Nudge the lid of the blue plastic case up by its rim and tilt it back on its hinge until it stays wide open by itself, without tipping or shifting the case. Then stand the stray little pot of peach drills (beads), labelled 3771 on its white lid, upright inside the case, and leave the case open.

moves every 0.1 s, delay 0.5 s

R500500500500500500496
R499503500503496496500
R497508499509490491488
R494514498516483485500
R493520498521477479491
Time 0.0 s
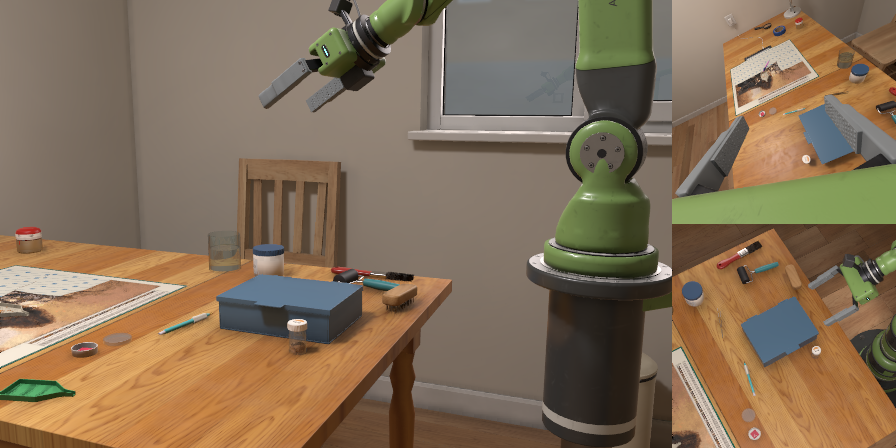C510 R482502507428554544556506583104

R493522498523472476500
R494524498524470474490
R495524497524469475500
R495525497524468476491
R496524498524467476500
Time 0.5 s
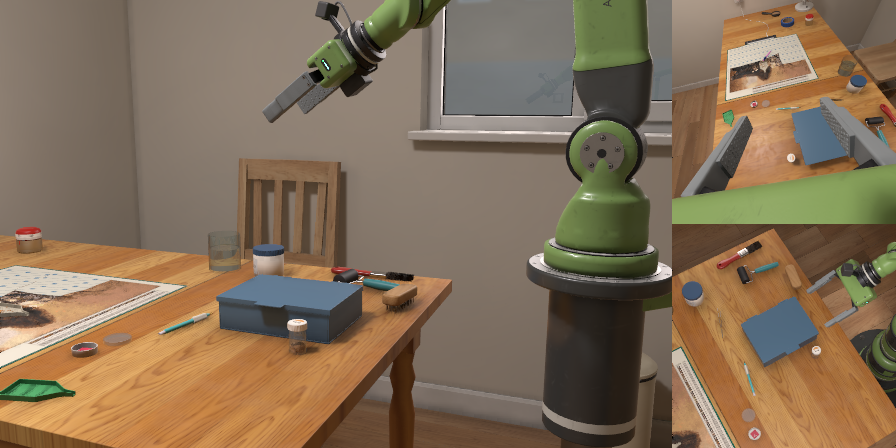C510 R481506507430558541540485591090

R496524499523466476491
R497524499523466476500
R497524499522466477491
R498523499521465477500
R498522499521465477491
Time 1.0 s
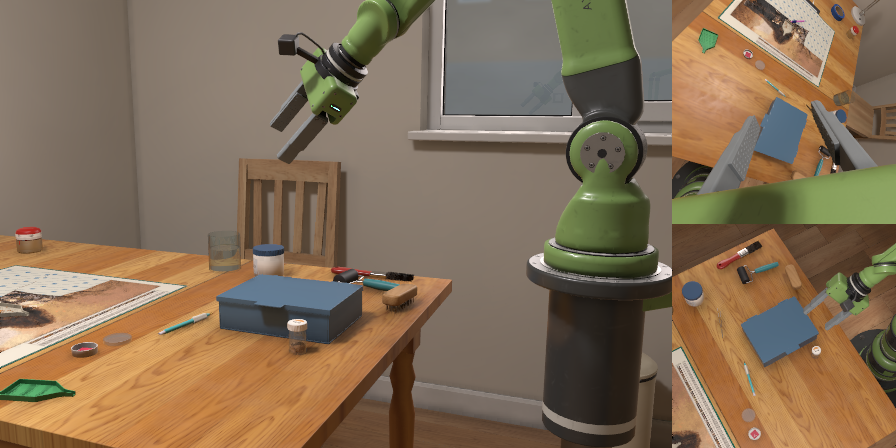C510 R478519506439572533473442577068

R498523500521464477500
R499523500520465477491
R499522500519465477500
R498521501519464477491
R498521502519464476500
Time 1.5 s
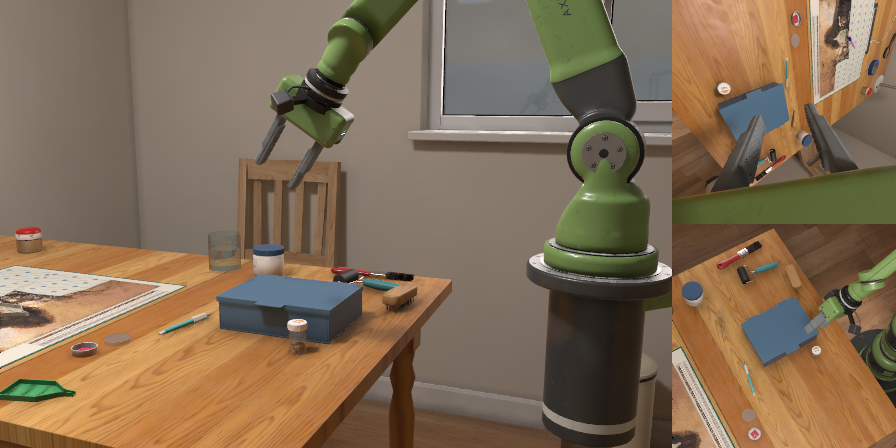C510 R477531505453583530417447517050

R499521501518464476492
R499520501517464476500
R499520502517464476491
R498520502517464475500
R498520502516464475493
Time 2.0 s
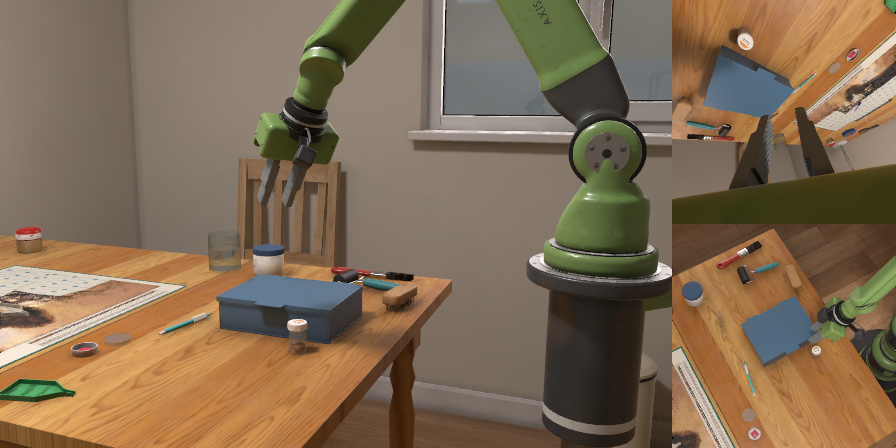C510 R476543506468588536416491446029

R498520502516464474500
R498520502516465474494
R498519502516465474500
R498519502515465473500
R498519502515465472500
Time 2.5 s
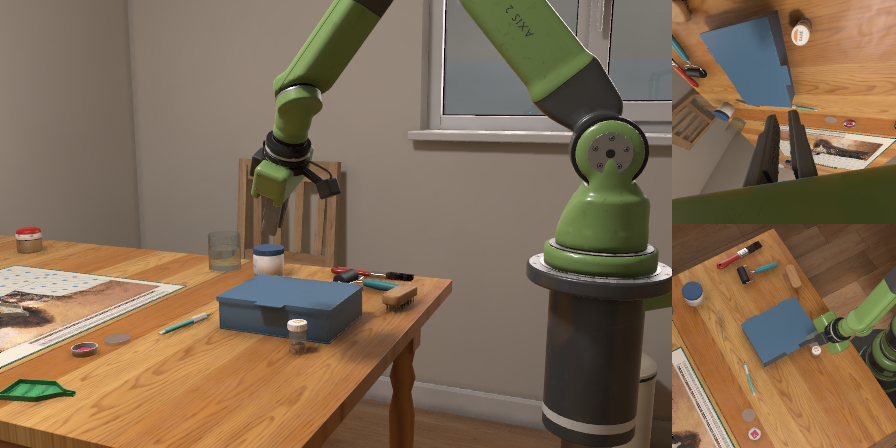C510 R475553506480586547473541413011

R498519502515465472500
R497519502515466472500
R497519502515466472500
R496519501515466472500
R497520501516467471500
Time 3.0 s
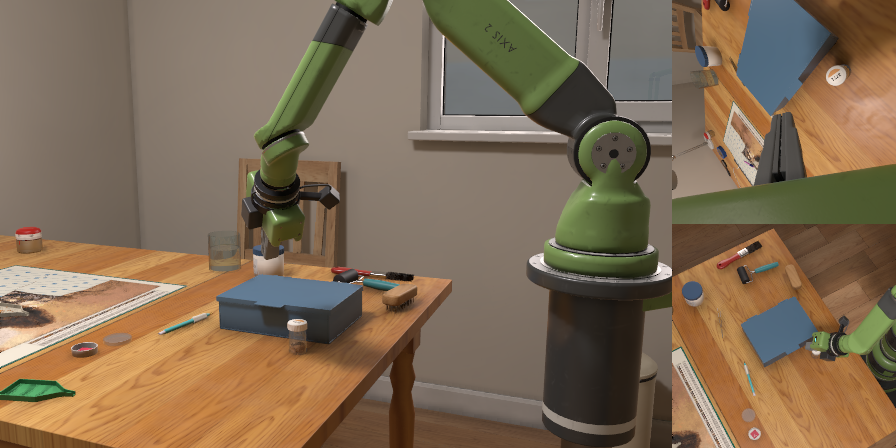C510 R474563508486579560550558435000

R497519501515468472500
R496518501514470473500
R497515501512475477500
R498511500509482484500
R499507500505490491500
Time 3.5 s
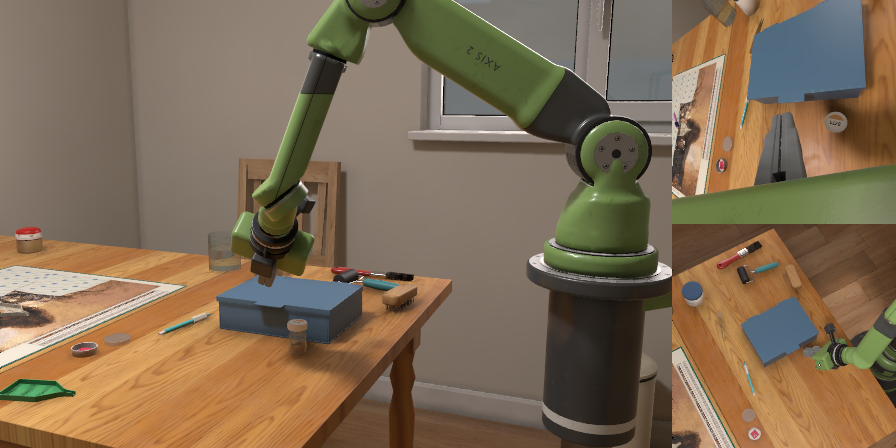C510 R472574509483568571596527496000

R500503500502496496500
hold
hold
R500501501
R497510504
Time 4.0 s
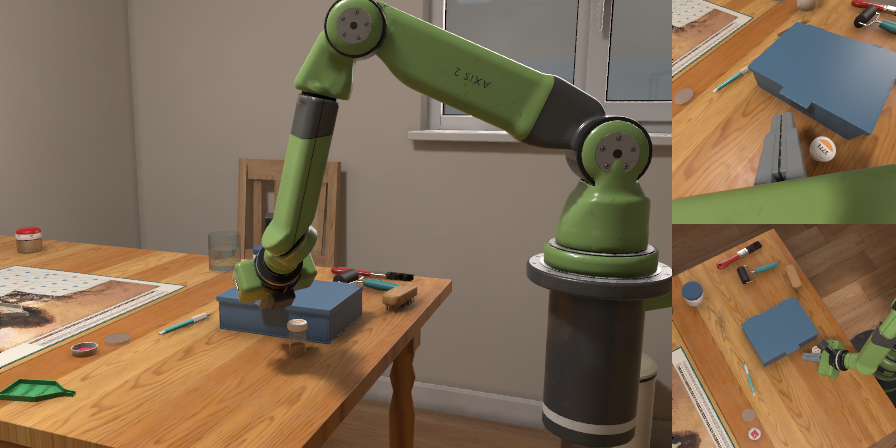C510 R471581509476560576590485540000

R494519509
R494523513500500501500
R496522514
R500516514
R503508514
R503500512
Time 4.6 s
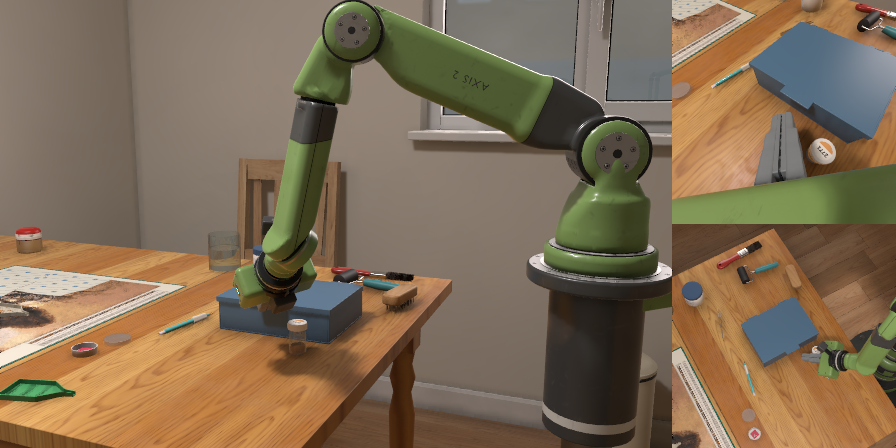C510 R470583510476560576589483542000

R503495509
R501489504
R501485501
R501480501
R501476502
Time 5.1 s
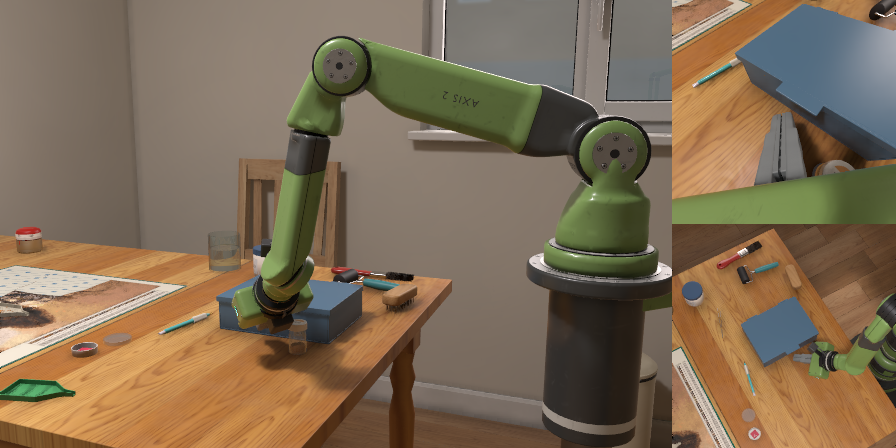C510 R469592517476560576590484541000

R502468505
R504462508
R505460512
R507460517
R509462523
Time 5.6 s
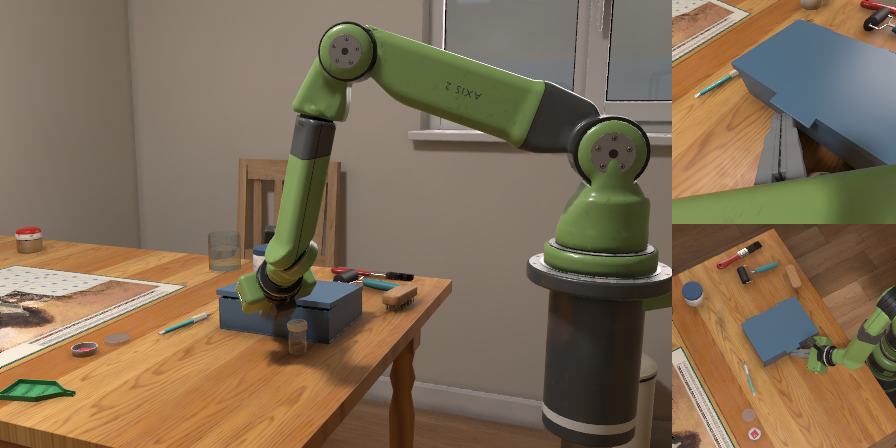C510 R470586519475560576589484542000

R511464526
R512468529
R514472533501501501500
R515477535
R516481537501500500500
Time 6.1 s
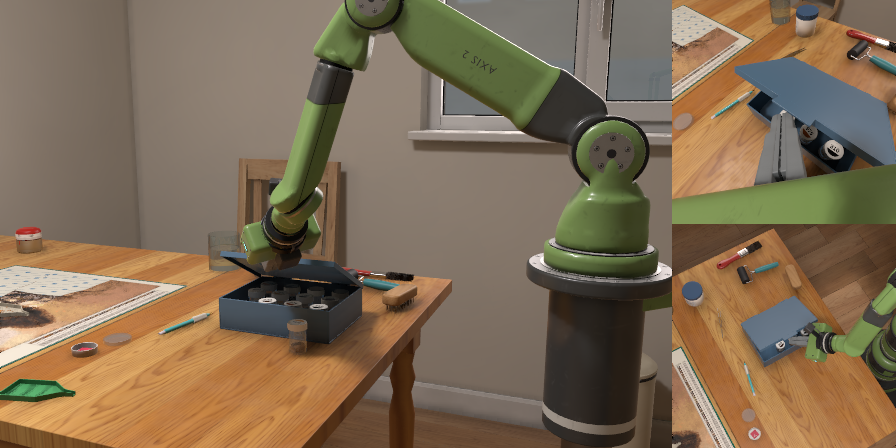C510 R472568524475560576589484542000

R515486536
R513491533501500500500
R511495527
R509498523
R508499518501500500500
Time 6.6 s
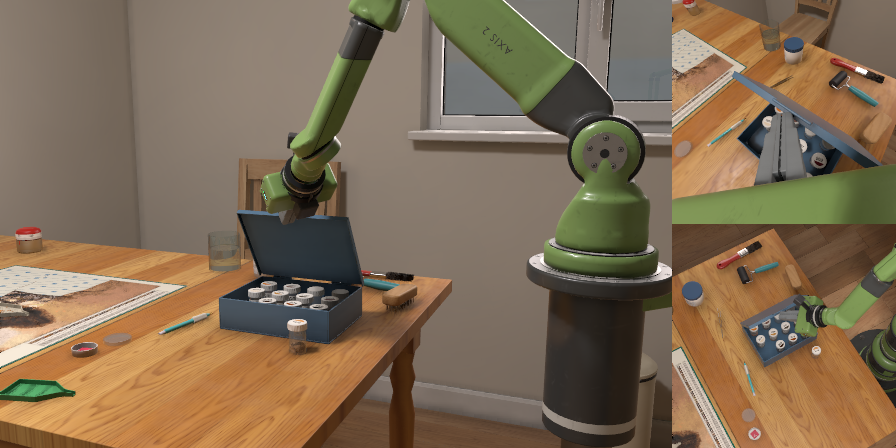C510 R479552540475559577590484541000

R506500515
R505501513501500501500
R505501512
hold
R501500502
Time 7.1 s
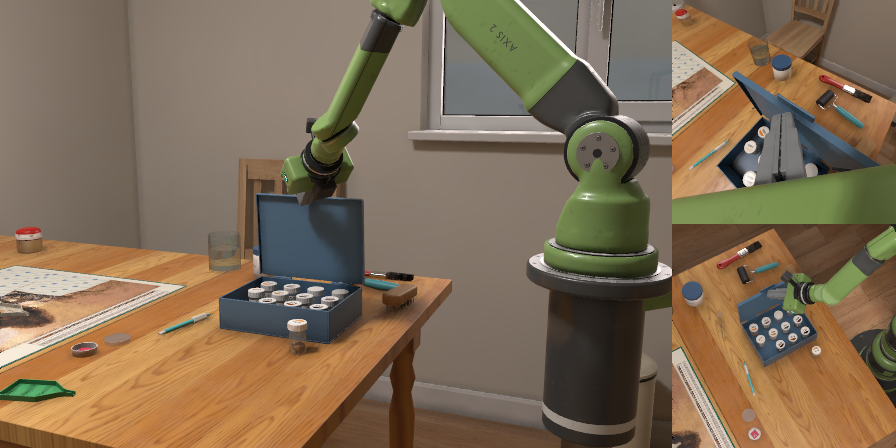C510 R485547556475559577590484541000

hold
hold
R497501488
R495502474499499501500
R493505460498498501500
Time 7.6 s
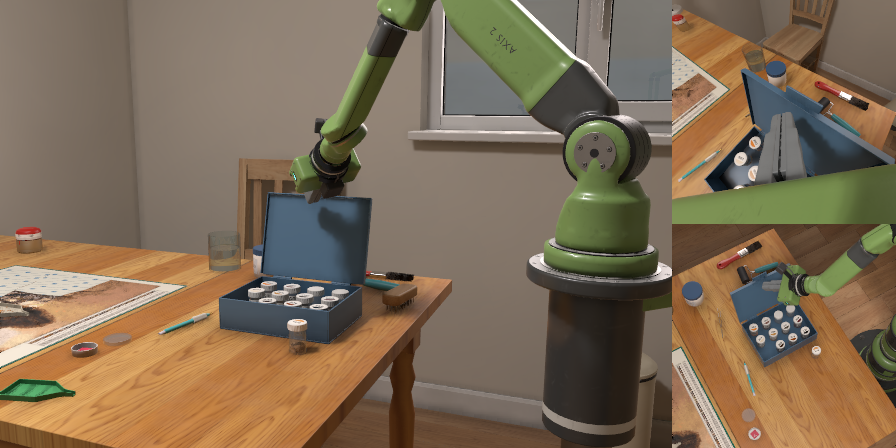C510 R488547562475558578590484541000

R493510451497497502515
R493515446497496503500
R495520445497496503529
R498524447496496503500
R499528448496496503524
R500531451496496503500
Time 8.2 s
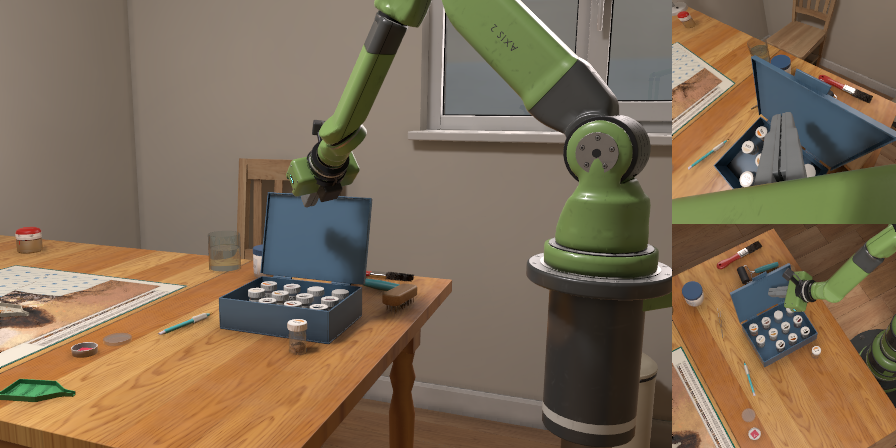C510 R486549553473558577589485543000

R501534453496495503515
R502537458496496503500
R501537464497497502500
R500530474498498501500
R500521484
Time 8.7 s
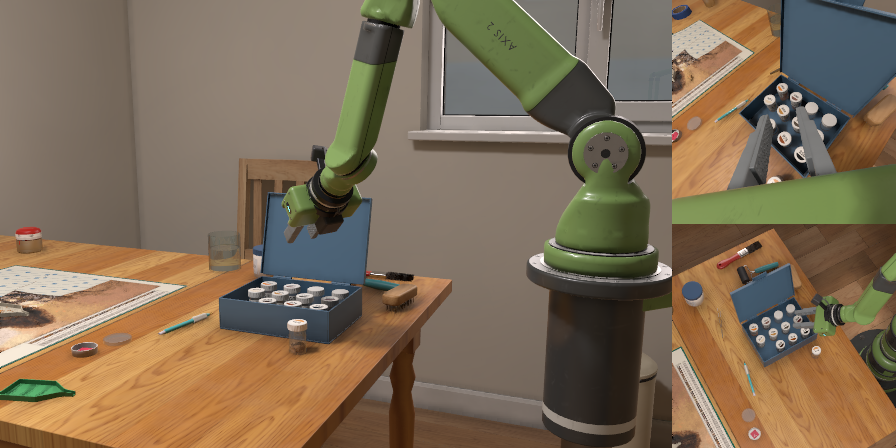C510 R484559525465561571587493549037

R500511492499499500500
hold
hold
hold
R498508503502500501496
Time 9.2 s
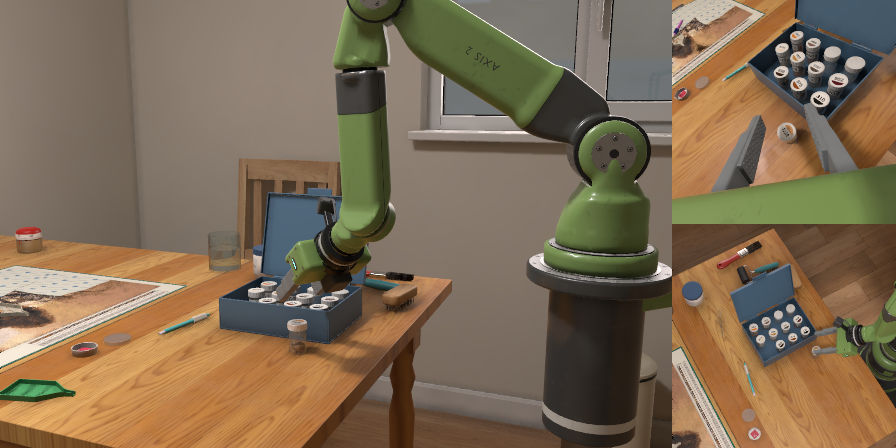C510 R485576505458563566584499555052

R496515506503500502494
R496518507503500502500
R497514506502499502500
R498512504
R498509503501500501500
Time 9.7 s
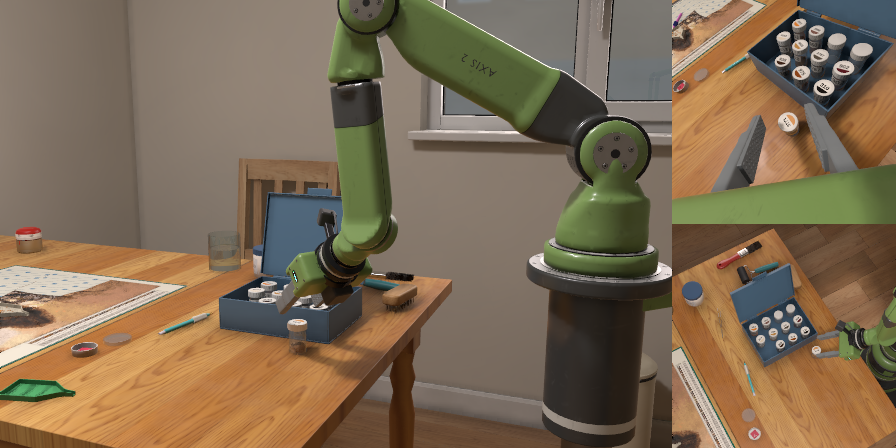C510 R485579503457563565583500555052

R499505502
hold
hold
R500500500500500500475
hold
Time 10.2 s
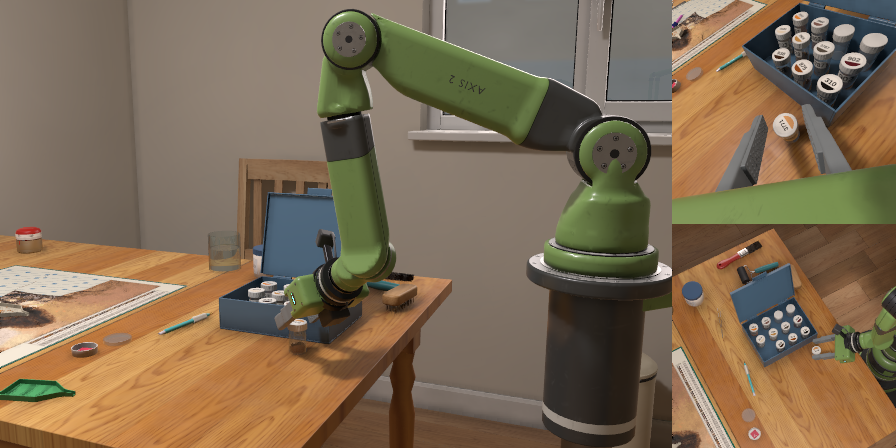C510 R483587506455559567583500556046

hold
hold
hold
hold
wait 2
R499490501
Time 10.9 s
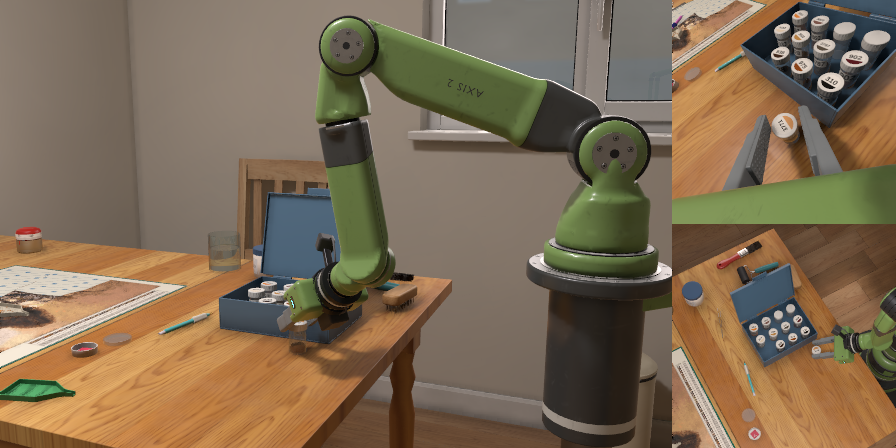C510 R483588506455558567583500556031

R498479503499501499500
R495469509499504499500
R491463517500507500500
R484464527500509500500
R478471536500510500500
R474481543500511500500
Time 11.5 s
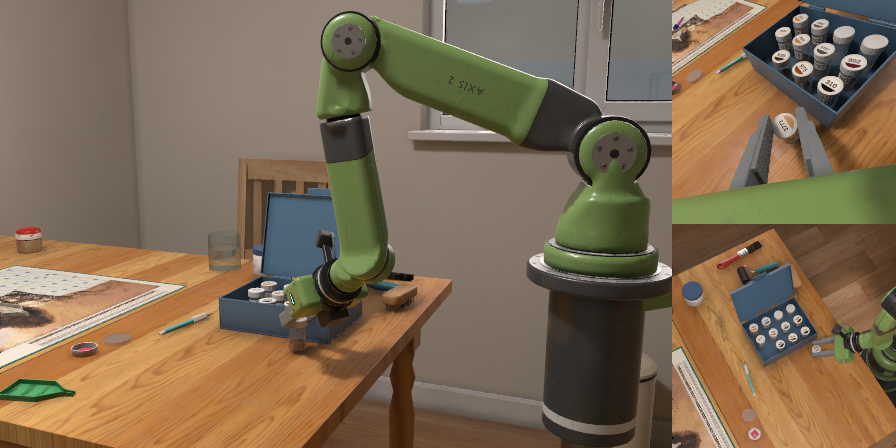C510 R483585506455558567583500556029

R473489546501510500500
R474498544501509500500
R476505540500508501500
R481509530500505501500
R488509519
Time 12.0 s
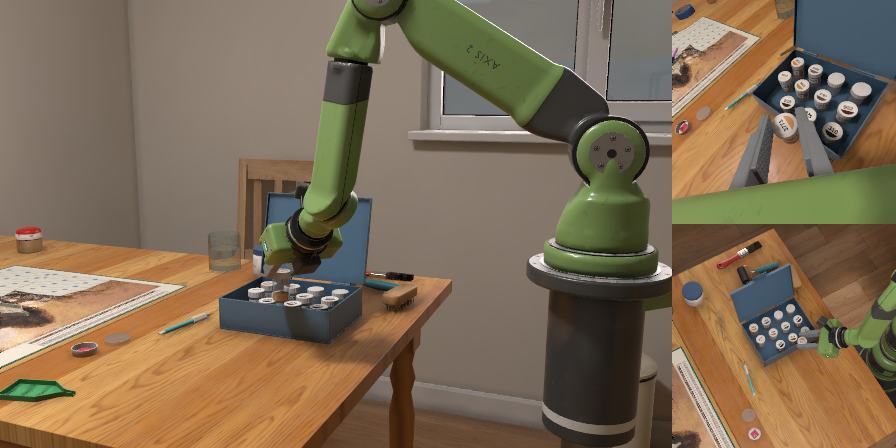C510 R475569519465559573590500543029

R495506508501501500500
R499503503
R500501500500500500500
hold
hold
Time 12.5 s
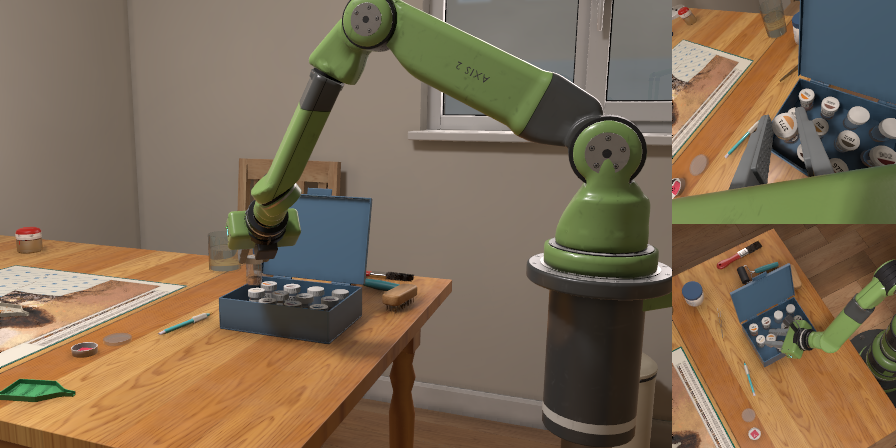C510 R463570539475559577595500531029

hold
R500510500
R500521501
R500527501
R500526500
R500521499
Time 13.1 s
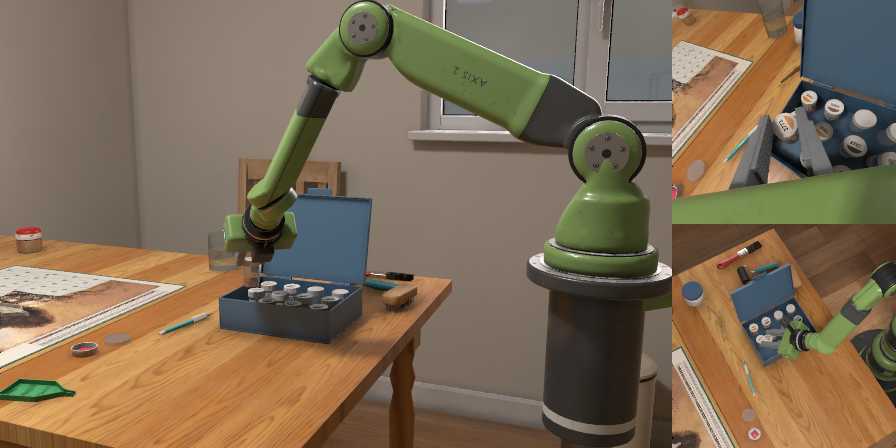C510 R462571540475559577595500530029

R500516500
R500512500
R501510500
R500507500
R500505500
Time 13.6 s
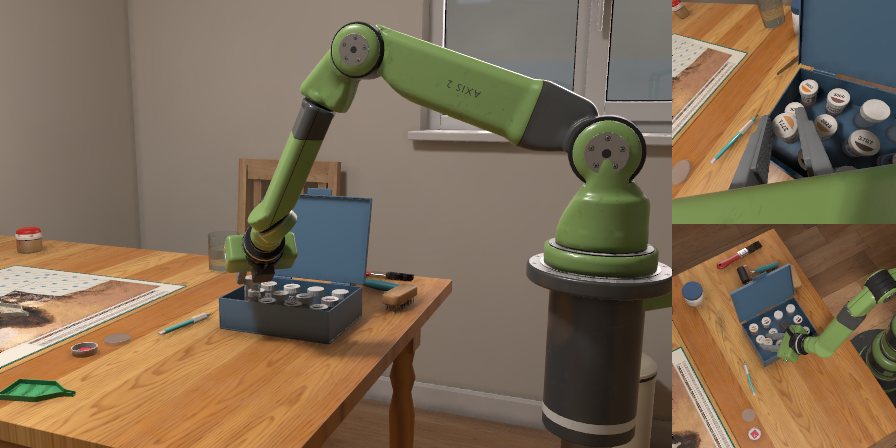C510 R462580540476559577595500530029

hold
R500501500
hold
hold
R499501500500500499510
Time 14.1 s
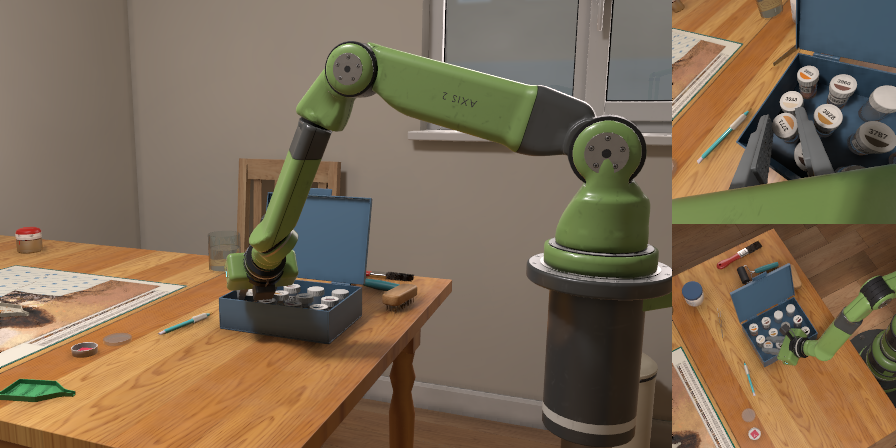C510 R462587540476559577595500530029

R499500500500500499506
R499494500
R500486500
R500478500
R500474497500500500518
R501468491
R501463484500500500533
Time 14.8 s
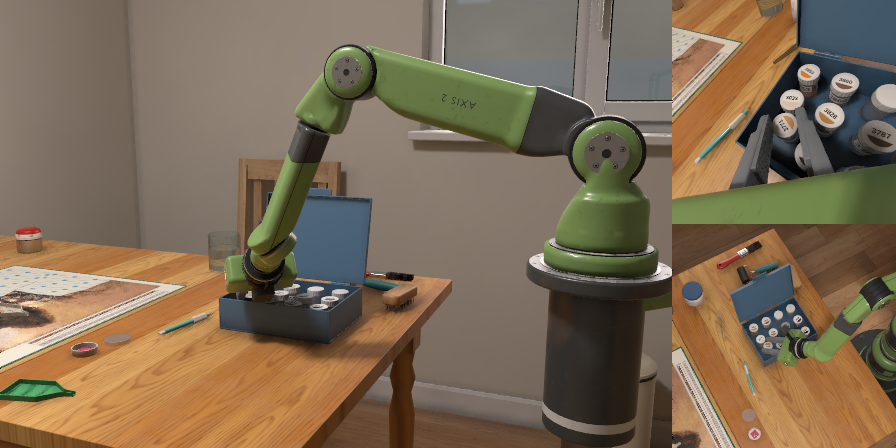C510 R462587540476559577595499530030

R502464479
R501469476500500500525
R501478480
R501486486
R501493493
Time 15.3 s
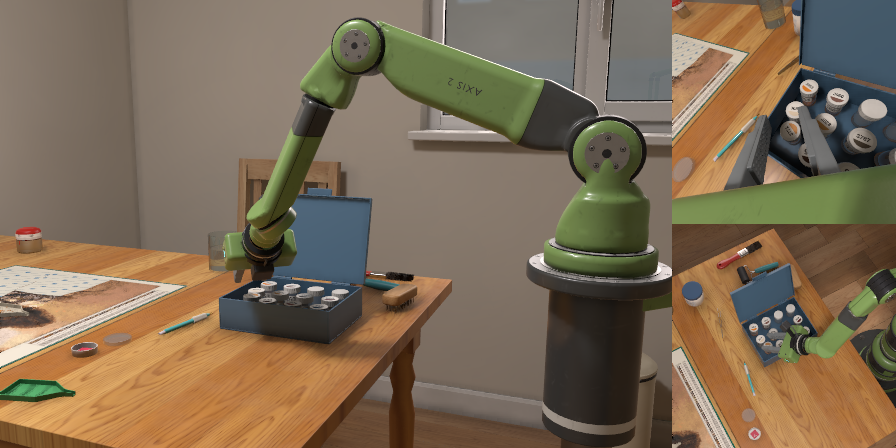C510 R462576539476559577595499530039

hold
hold
hold
hold
hold
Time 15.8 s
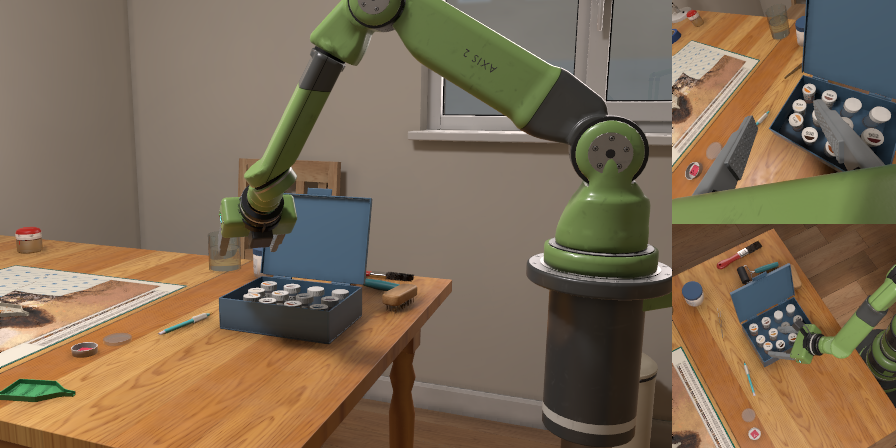C510 R463562528476559577595499531075

hold
hold
hold
hold
hold
